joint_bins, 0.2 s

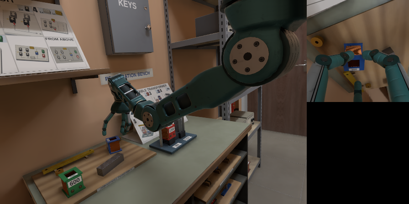R joints 10 56 67 -19 -95 -138, 662 -108 921, 3 17 -98, -56 82 12, 58, tips 0 -18 152, 16 9 153, -67 38 152. Torso joints 570. Base. Camera 30 383 1203, 63 -75 -20, -78 -62 -11

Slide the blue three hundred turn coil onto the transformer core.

125 154 69 127 142 129 101 128 128 128 128 128 128 128 128 128 128 128 128 128
